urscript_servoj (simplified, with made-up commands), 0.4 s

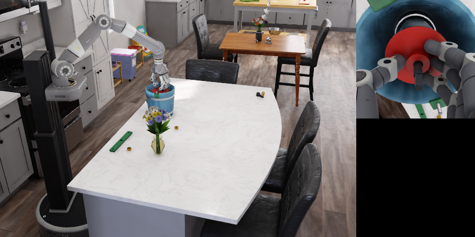R joints -34 44 -19 84 -2 64 30, 650 230 209, 2 -1 -100, 82 -57 2, 42, tips 0 -30 176, 30 22 176, 0 36 179, -30 22 176. Torso joints 956. Base. Camera 918 -2247 1234, -5 89 -46, 100 5 -1
servoj([-0.6021, 0.7646, -0.3320, 1.4616, -0.0436, 1.1122, 0.5176])
rq_move(184)
set_thumb([0.000, -0.030, 0.176])
set_index([0.030, 0.022, 0.176])
set_middle([0.000, 0.036, 0.179])
set_ring([-0.030, 0.022, 0.176])
set_torso([0.956])
set_base([0.000, 0.000, 0.0000])

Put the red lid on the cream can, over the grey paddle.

servoj([-0.6033, 0.7636, -0.3329, 1.4612, -0.0450, 1.1134, 0.5184])
rq_move(162)
set_thumb([0.000, -0.042, 0.176])
set_index([0.030, 0.035, 0.178])
set_middle([0.000, 0.036, 0.178])
set_ring([-0.030, 0.035, 0.178])
set_base([0.000, 0.000, -0.0006])
